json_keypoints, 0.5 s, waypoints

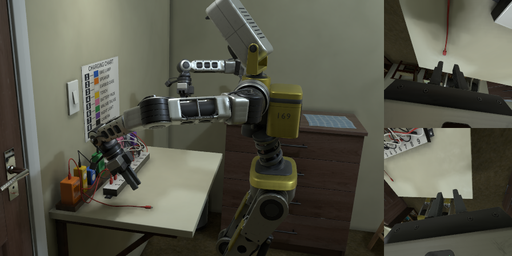R 376 -313 211, -10 34 -93, 0 -94 -34, 25. L 415 248 82, -56 -6 -83, 8 -100 1, 25. Base. Camera -22 1434 672, 19 -94 -29, -98 -21 3
{"right": {"points": [388.1, -354.2, 322.9, 376.3, -292.0, 218.5, 376.4, -334.1, 203.1]}, "left": {"points": [481.8, 254.9, 181.5, 416.7, 225.7, 82.5, 413.0, 270.3, 81.9]}, "base": [0.0, 0.0, 0.000]}

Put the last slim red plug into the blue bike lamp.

{"right": {"points": [388.1, -354.2, 322.8, 376.2, -292.0, 218.5, 376.4, -334.1, 203.0]}, "left": {"points": [486.3, 269.0, 116.5, 399.9, 238.2, 36.0, 395.6, 282.7, 35.9]}, "base": [-0.1, 0.0, 0.000]}
